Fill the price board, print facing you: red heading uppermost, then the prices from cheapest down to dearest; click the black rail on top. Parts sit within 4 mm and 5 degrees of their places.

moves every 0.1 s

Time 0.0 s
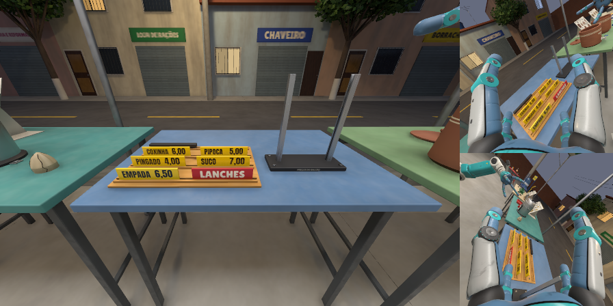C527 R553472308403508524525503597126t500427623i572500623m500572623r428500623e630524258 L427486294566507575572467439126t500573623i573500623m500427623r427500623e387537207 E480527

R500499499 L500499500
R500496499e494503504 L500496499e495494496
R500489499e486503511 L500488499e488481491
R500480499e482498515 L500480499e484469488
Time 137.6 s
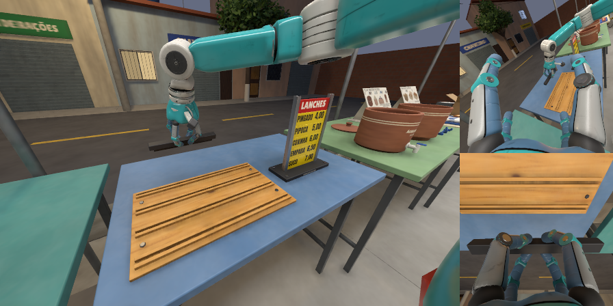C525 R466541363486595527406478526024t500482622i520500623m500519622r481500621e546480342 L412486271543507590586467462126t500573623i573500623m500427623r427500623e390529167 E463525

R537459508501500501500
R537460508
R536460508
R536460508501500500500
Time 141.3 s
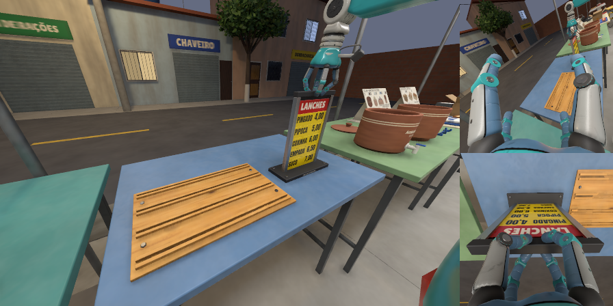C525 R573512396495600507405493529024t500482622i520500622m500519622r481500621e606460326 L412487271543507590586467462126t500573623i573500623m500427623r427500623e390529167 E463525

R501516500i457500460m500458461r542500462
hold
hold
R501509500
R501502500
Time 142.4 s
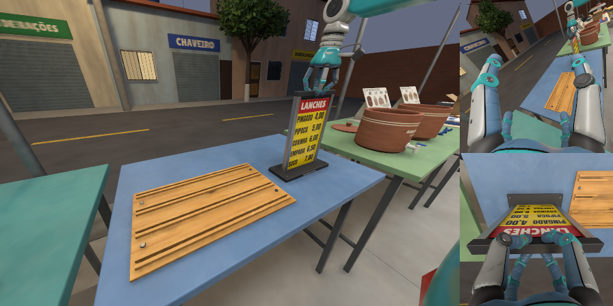C525 R573512395495600506405494529026t500481622i520500623m500520622r480500622e606460326 L412486271543507590586467462126t500573623i573500623m500427623r427500623e390529167 E463525

Rt500499500i501500500m500501500r499500500
Rt500498500i502500500m500502500r498500500
Rt500498500i503500500m500503500r497500500
R501498500t500497500i504500500m500503500r497500500
R500484499t500487500i514500500m500514500r486500501
R499469498t500481500i516500500m500518500r481500501
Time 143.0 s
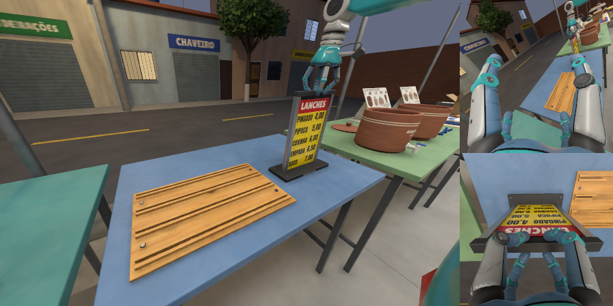C525 R573510395496600506405494529038t500474622i527500623m500526622r474500622e605459326 L412487271543507590586467462126t500573623i573500623m500427623r427500623e390529167 E463525

R493459494501500501500t500487500i511500500m500513500r488500500
R486459489503500501500t500495500m500505500r495500500
R477466483506500503500
R469475478509500505500
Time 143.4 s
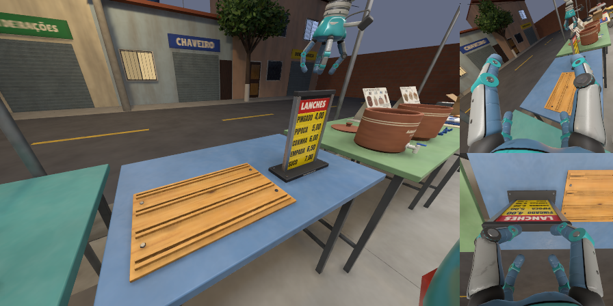C525 R567494391493599511405491529063t500461623i537500623m500538623r462500623e607455324 L412487271543507590586467462126t500573623i573500623m500427623r427500623e390529167 E463525

R465481475511500505500
R465485475510500505500
R471489479508500504500
R480492486505500503500
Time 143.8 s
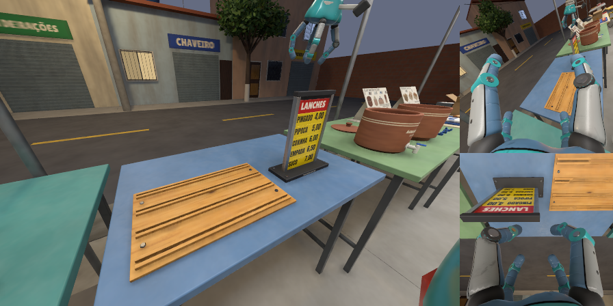C525 R553487382487596525406480527062t500462623i538500623m500538623r462500623e611452319 L412487271543507590586467462126t500573623i573500623m500427623r427500623e390529167 E463525

R490495493
R497497497
hold
hold
hold
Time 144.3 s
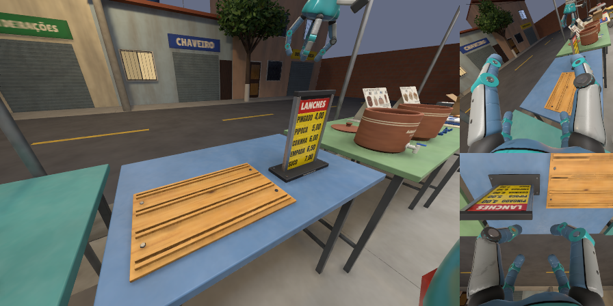C525 R550486380486595527406478526062t500462623i538500623m500538623r462500623e611452319 L412487271543507590586467462126t500573623i573500623m500427623r427500623e390529167 E463525

hold
R501500500501500500500
hold
hold
R500499499
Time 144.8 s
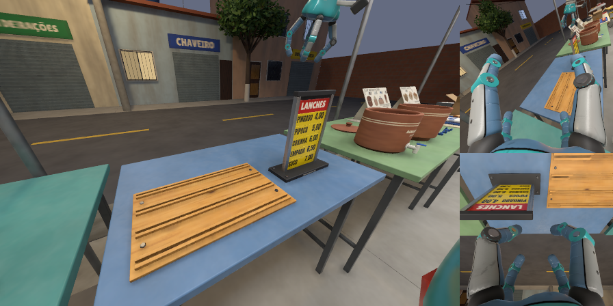C525 R550486380486595528406478526062t500462623i538500623m500538623r462500623e611452319 L412487271543507590586467462126t500573623i573500623m500427623r427500623e390529167 E463525

hold
hold
hold
hold
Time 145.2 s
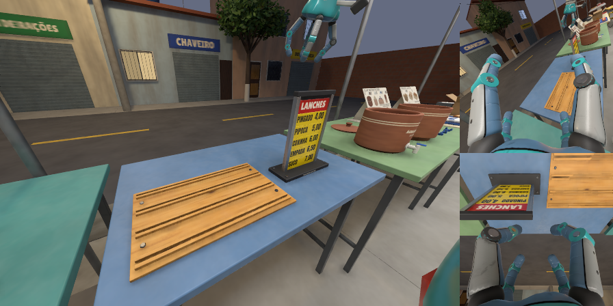C525 R550487380486595528406478526062t500462623i538500623m500538623r462500623e611452319 L412487271543507590586467462126t500573623i573500623m500427623r427500623e390529167 E463525

hold
hold
hold
hold
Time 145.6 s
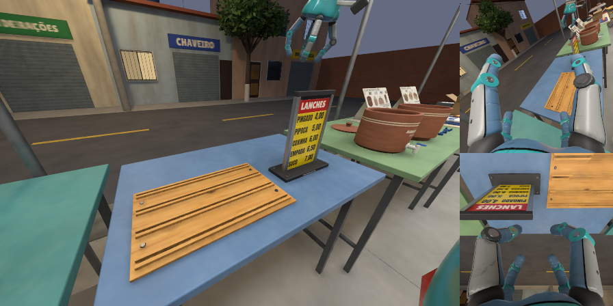C525 R550487380486595528406478526062t500462623i538500623m500538623r462500623e611452319 L412487271543507590586467462126t500573623i573500623m500427623r427500623e390529167 E463525

done
